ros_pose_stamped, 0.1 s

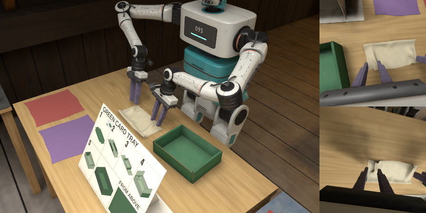R 398 -188 52, 27 12 -96, 4 99 13, 36. L 411 20 51, 25 -13 -96, -5 -99 12, 36. Base. Camera 1053 871 920, -50 -64 -59, -79 62 0
right_pose: {position: {x: 0.3981, y: -0.1882, z: 0.0516}, orientation: {x: 0.028, y: 0.989, z: 0.062, w: 0.133}}
right_gripper: {position: 0.0356}
left_pose: {position: {x: 0.4109, y: 0.0203, z: 0.0508}, orientation: {x: 0.989, y: -0.015, z: 0.129, w: 0.064}}
left_gripper: {position: 0.0356}
base: {forward: 0.0000, left: 0.0000, turn_left: 0.000}

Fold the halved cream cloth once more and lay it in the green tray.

right_pose: {position: {x: 0.3978, y: -0.1872, z: 0.0616}, orientation: {x: 0.028, y: 0.989, z: 0.061, w: 0.132}}
left_pose: {position: {x: 0.4135, y: 0.0191, z: 0.0609}, orientation: {x: 0.990, y: -0.014, z: 0.128, w: 0.062}}
